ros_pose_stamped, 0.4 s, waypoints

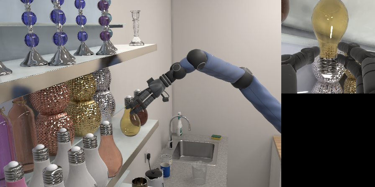R 941 136 136, 75 32 -57, -39 92 -1, 36, tips 0 -30 176, 15 30 178, -15 28 178. Camera 514 1316 480, 30 -93 -22, -95 -30 -4
pose: {position: {x: 0.9405, y: 0.1365, z: 0.1361}, orientation: {x: -0.179, y: 0.869, z: 0.089, w: 0.453}}
gripper: {position: 0.0362}
thumb: {thumb_x: 0.0000, thumb_y: -0.0296, thumb_z: 0.1764}
index: {index_x: 0.0152, index_y: 0.0300, index_z: 0.1779}
middle: {middle_x: -0.0152, middle_y: 0.0283, middle_z: 0.1779}

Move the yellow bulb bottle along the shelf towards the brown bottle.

pose: {position: {x: 0.9405, y: 0.1355, z: 0.1357}, orientation: {x: -0.179, y: 0.869, z: 0.089, w: 0.453}}
gripper: {position: 0.0366}
thumb: {thumb_x: 0.0000, thumb_y: -0.0307, thumb_z: 0.1764}
index: {index_x: 0.0152, index_y: 0.0311, index_z: 0.1780}
middle: {middle_x: -0.0152, middle_y: 0.0293, middle_z: 0.1779}
